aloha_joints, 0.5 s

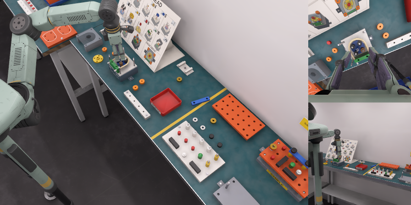R joints -45 107 75 100 71 98 -15, 709 -75 137, 3 -4 -100, -69 -72 0, 49. Torso joints 569. Base. Camera 44 -779 1144, 44 34 -83, 58 -81 -3
[-0.783, 1.870, 1.313, 1.739, 1.236, 1.716, -0.261, 0.41, 0.569, 0.000, 0.000, 0.000]

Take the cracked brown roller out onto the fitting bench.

[-0.784, 1.764, 1.248, 1.722, 1.225, 1.746, 0.648, 0.16, 0.569, 0.000, 0.000, 0.000]
